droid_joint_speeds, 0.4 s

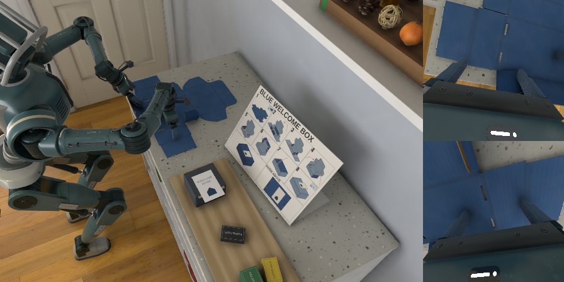R joints 94 28 -104 87 94 -78 57, 503 -118 15, 1 0 -100, 2 -100 0, 110. L joints 85 39 -95 129 -128 88 -88, 425 112 43, 50 1 -86, 1 -100 -1, 110. Torso joints 250. Base. Camera 267 -1087 1093, 26 59 -77, 91 -41 0

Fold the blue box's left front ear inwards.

[0.00, 0.02, 0.00, 0.04, -0.01, 0.00, 0.02, 0.00, 0.08, -0.23, 0.20, -1.14, 1.01, -0.03, -0.98, 0.00, 0.000, 0.000, 0.000, 0.000]
